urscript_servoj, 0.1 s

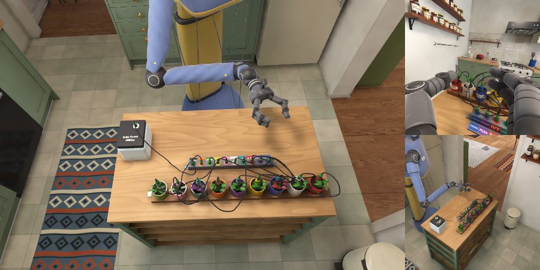R joints 17 29 -55 115 67 -30 90, 806 -186 1128, 98 -18 2, -18 -98 5, 70, tips 0 -47 175, 15 46 177, -15 46 177. Torso joints 909. Base. Camera 1198 -736 2071, -45 23 -87, 52 85 -4
servoj([0.2896, 0.5092, -0.9530, 2.0153, 1.1646, -0.5283, 1.5634])
rq_move(137)
set_thumb([0.000, -0.047, 0.175])
set_index([0.015, 0.046, 0.177])
set_middle([-0.015, 0.046, 0.177])
set_torso([0.909])
set_base([0.000, 0.000, 0.0000])

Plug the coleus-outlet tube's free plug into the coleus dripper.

halt
